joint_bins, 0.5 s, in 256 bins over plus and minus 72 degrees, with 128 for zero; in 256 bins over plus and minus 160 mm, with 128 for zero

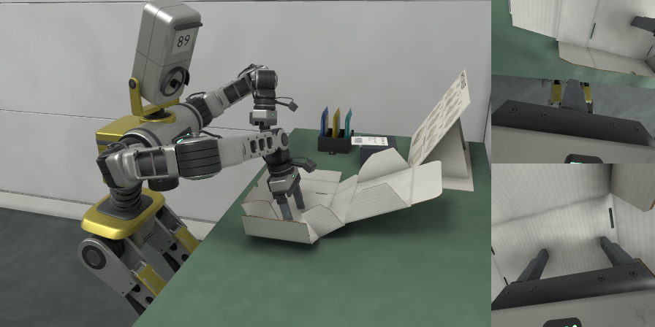R joints 109 23 -106 105 -91 75 -98, 449 -45 17, 27 0 -96, 1 -100 0, 99. L joints 116 68 -90 134 -62 84 -110, 294 174 102, 4 -29 -96, 1 -96 29, 0. Torso joints 231. Base. Camera 750 -1189 661, -33 86 -39, 94 34 -4

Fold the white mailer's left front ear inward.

128 128 128 128 128 128 128 230 122 129 119 130 116 120 126 0 129 128 128 128
